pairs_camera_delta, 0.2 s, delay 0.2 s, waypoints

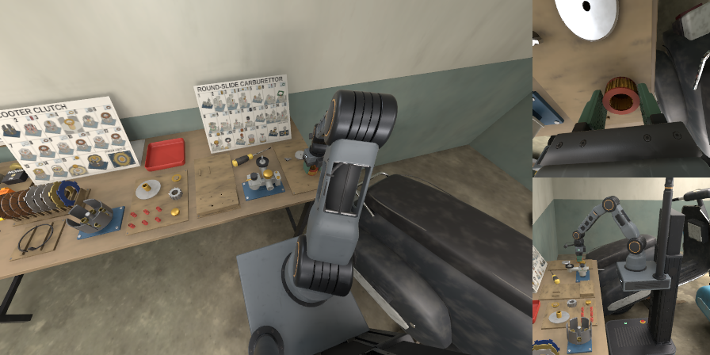R 205 -44 807, -1 59 81, 97 -21 16, 50. Base. Head -17 54. Camera 650, 0 -59 -80

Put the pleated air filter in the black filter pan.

position x=-1 y=-5 z=-6 grip=-14 | base forward=+0 left=+0 turn_left=+0.0
